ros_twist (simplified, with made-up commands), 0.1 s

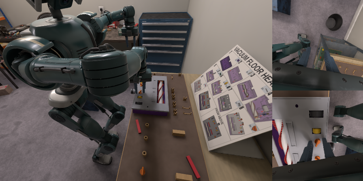R 368 -43 72, 0 0 -100, -98 -21 0, 28. L 260 346 165, 0 1 -100, 100 0 0, 40. Base. Camera 430 -528 507, -13 74 -66, 99 14 -4

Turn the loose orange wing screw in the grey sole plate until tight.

right_twist: {linear: {x: 0.004, y: 0.003, z: -0.004}, angular: {x: -0.02, y: 0.02, z: 2.25}}
right_gripper: {position: 0.000}
left_twist: {linear: {x: 0.000, y: 0.000, z: 0.000}, angular: {x: 0.00, y: 0.00, z: 0.00}}
left_gripper: {position: 0.040}
cmd_vel: {linear: {x: 0.000, y: 0.000}, angular: {z: 0.00}}
